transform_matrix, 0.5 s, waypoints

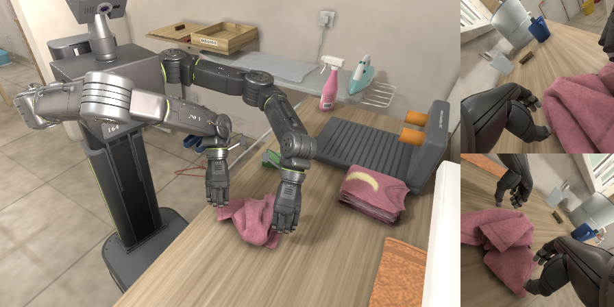R 481 61 53, 0 0 -100, 76 -64 0, 35, tips 13 16 104, 17 63 105, 4 63 105, -10 64 102, -23 65 92. L 644 108 53, 0 0 -100, -47 88 0, 35, tips 13 -15 104, 17 -64 106, 4 -63 105, -10 -64 102, -23 -65 92. Base. Camera 893 -312 647, -56 55 -62, 70 72 0
right matrix: 0.644 0.765 0.002 0.481 0.765 -0.644 -0.004 0.061 -0.002 0.004 -1.000 0.053; gripper: 0.035; thumb: 0.013 0.016 0.104; index: 0.017 0.063 0.105; middle: 0.004 0.063 0.105; ring: -0.010 0.064 0.102; little: -0.023 0.065 0.092
left matrix: -0.881 -0.474 -0.004 0.644 -0.474 0.881 -0.003 0.108 0.005 0.000 -1.000 0.053; gripper: 0.035; thumb: 0.013 -0.015 0.104; index: 0.017 -0.064 0.106; middle: 0.004 -0.063 0.105; ring: -0.010 -0.064 0.102; little: -0.023 -0.065 0.092
base: 0.000 0.000 0.000

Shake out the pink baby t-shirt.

right matrix: 0.633 0.774 0.005 0.481 0.774 -0.633 -0.001 0.061 0.002 0.004 -1.000 0.021; gripper: 0.034; middle: 0.004 0.064 0.105; little: -0.023 0.066 0.092
left matrix: -0.875 -0.484 0.003 0.645 -0.484 0.875 0.001 0.109 -0.003 -0.001 -1.000 0.021; gripper: 0.036; thumb: 0.012 -0.015 0.104; index: 0.017 -0.064 0.105; ring: -0.010 -0.065 0.102
